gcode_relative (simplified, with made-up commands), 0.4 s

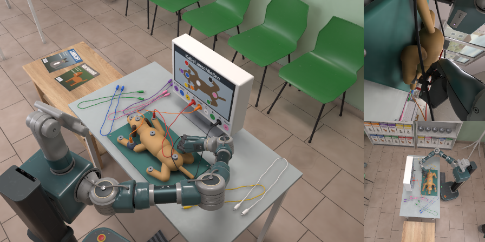R 538 -180 68, 46 78 -43, -84 53 7, 1, tips 16 35 106, 19 57 108, 6 45 63, -10 43 56, -22 42 51. Base. Camera -258 -639 1209, 58 34 -74, 51 -86 0

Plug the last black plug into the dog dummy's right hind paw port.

G91 G1 X-0.3 Y-1.1 Z-10.6 A0.0 B0.0 C0.0 S0.0
M100 (ring) 0.1 0.9 -1.3
